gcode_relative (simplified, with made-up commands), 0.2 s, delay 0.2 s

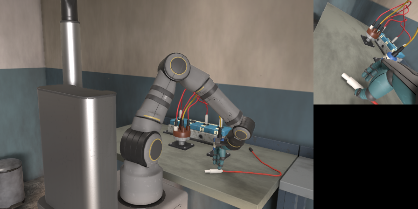R 412 -79 37, -10 14 -99, 71 70 3, 30, tips 13 18 105, 18 60 105, 3 61 105. Base. Camera -478 -504 463, 75 63 -19, 64 -77 1

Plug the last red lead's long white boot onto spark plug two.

G91 G1 X0.0 Y0.5 Z-5.9 A0.0 B0.0 C0.0 S20.3
M100 (thumb) -0.1 5.8 0.0
M100 (index) 0.0 -4.1 0.0
M100 (middle) 0.0 -5.1 0.0
